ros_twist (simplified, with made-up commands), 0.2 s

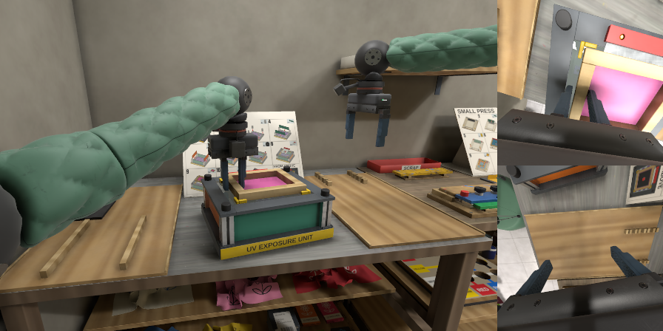R 653 -524 216, 0 0 -100, 97 -26 0, 110. L 751 -157 125, 0 0 -100, -26 -97 0, 29. Base. Camera 213 161 353, 80 -54 -28, -56 -83 0

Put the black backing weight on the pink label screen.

right_twist: {linear: {x: 0.000, y: 0.000, z: 0.000}, angular: {x: 0.00, y: 0.00, z: 0.00}}
right_gripper: {position: 0.110}
left_twist: {linear: {x: -0.002, y: 0.000, z: 0.040}, angular: {x: 0.00, y: 0.00, z: 0.00}}
left_gripper: {position: 0.029}
cmd_vel: {linear: {x: 0.000, y: 0.000}, angular: {z: 0.00}}
